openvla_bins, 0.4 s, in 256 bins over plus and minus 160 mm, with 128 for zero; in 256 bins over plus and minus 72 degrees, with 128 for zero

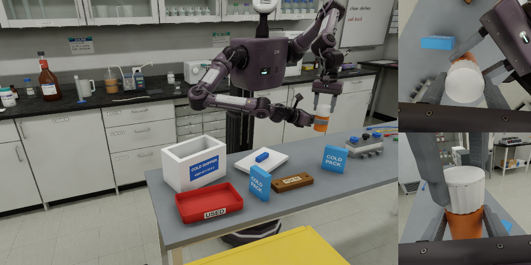R 544 -56 1113, 97 13 19, 12 39 -91, 54. L 546 -105 1092, 4 92 40, -79 -22 58, 56. Base. Camera 629, -3 -92 -40

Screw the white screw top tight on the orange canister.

128 128 128 128 128 128 104 128 128 128 131 200 160 107 128 128 128
